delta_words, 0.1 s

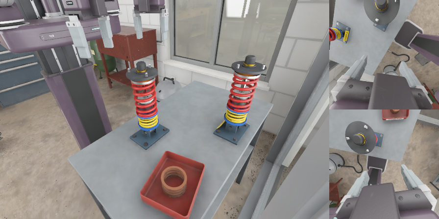R -194 111 472, 0 100 0, -33 0 -95, 94. L -53 118 647, -1 100 0, -91 -1 41, 94. Base. Camera 479, -2 57 82, 100 4 0

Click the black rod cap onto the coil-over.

R left 31 down 5 near 7 cw 3 tipleft 1 open 1 L right 0 B500500500
